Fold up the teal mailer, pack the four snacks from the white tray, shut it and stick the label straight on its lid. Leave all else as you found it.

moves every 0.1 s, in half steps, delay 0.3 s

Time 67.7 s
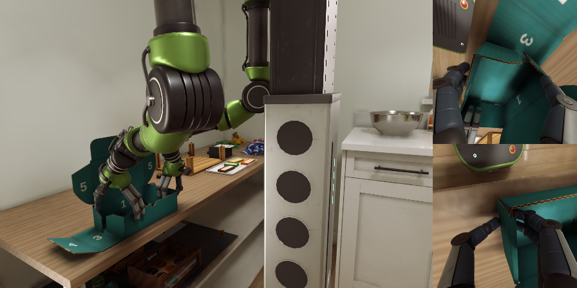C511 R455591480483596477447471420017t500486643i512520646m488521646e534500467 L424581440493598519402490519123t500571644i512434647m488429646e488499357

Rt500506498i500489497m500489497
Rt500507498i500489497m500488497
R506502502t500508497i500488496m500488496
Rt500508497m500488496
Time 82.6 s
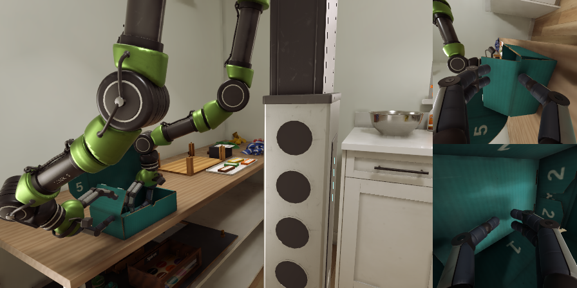C511 R428592465467581451456441433018t500482645i512518646m488518647e515499470 L423575428554519582490598485054t500536645i512465646m488465646e465499373

Rt500471504 L505508509477500514500t500481496i500514498m500514498
Lt500476493i500518496m500519496
L502502505493500506500t500484495i500514497
Rt500471504 Lt500498500i500503500m500504500
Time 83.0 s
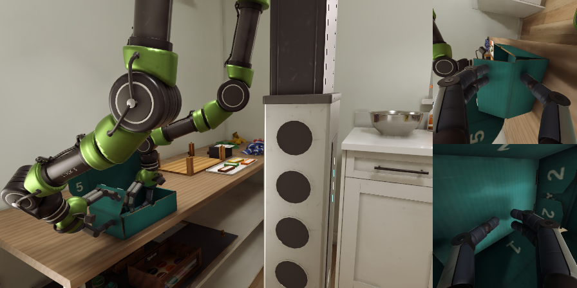C511 R428592465467580451456441433018t500482645i512518646m488518647e515499470 L424577429552534579482594472041t500528644i512470646m488470646e471500372

Lt500508504i500495502m500495502
Rt500470504 Lt500512504i500492502m500492502
L501500503t500510503i500492502m500492502
L503500503495498502500t500507502i500496501m500495502
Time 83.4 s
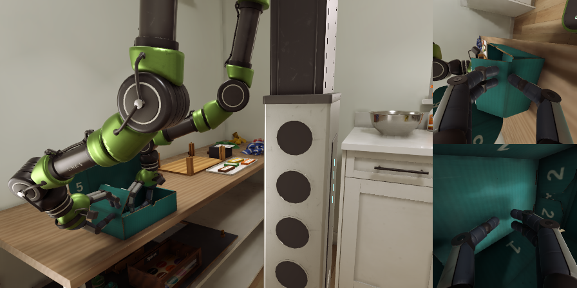C511 R428592465467580451456441433019t500482645i512518646m488518647e515499470 L424578429551538578479593469019t500517642i512480644m488481644e473500372

L506500507484496508500t500508502i500493501m500490502
L510500508477496514500m500490502
Rt500470503 L508500508479496513500m500491501
Lt500502500m500494500
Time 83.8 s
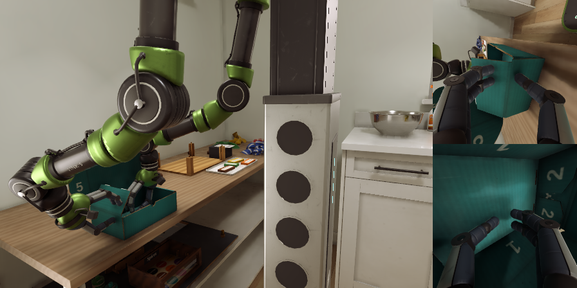C511 R428592465467580451456441433019t500482645i512518646m488518647e515499470 L424578429550539578479592468036t500527645i512474646m488475646e474500372

Rt500469503 Lm500499500
Lm500502500
Lm500503500
R499500502500500500500 Li500499501m500503500
